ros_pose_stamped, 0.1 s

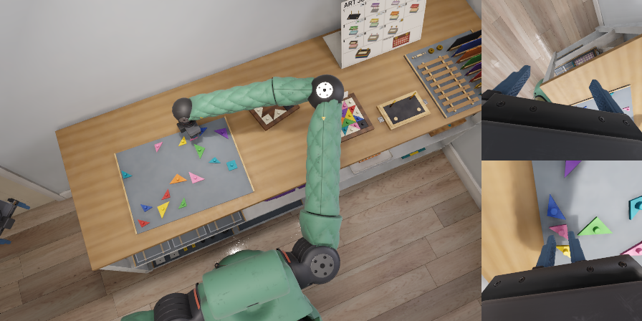R 730 -25 851, 0 0 -100, -99 -17 0, 24. L 558 631 1045, 0 0 -100, 74 -67 0, 110. Camera 102 7 2222, 30 -12 -95, -38 -92 -1
right_pose: {position: {x: 0.7296, y: -0.0247, z: 0.8507}, orientation: {x: 0.765, y: -0.644, z: 0.002, w: 0.001}}
right_gripper: {position: 0.0236}
left_pose: {position: {x: 0.5585, y: 0.6308, z: 1.0447}, orientation: {x: -0.914, y: -0.406, z: 0.000, w: 0.001}}
left_gripper: {position: 0.1100}

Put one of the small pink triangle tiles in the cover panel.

right_pose: {position: {x: 0.7295, y: -0.0250, z: 0.8448}, orientation: {x: 0.765, y: -0.644, z: 0.002, w: 0.001}}
left_pose: {position: {x: 0.5585, y: 0.6315, z: 1.0443}, orientation: {x: -0.914, y: -0.405, z: 0.000, w: 0.000}}
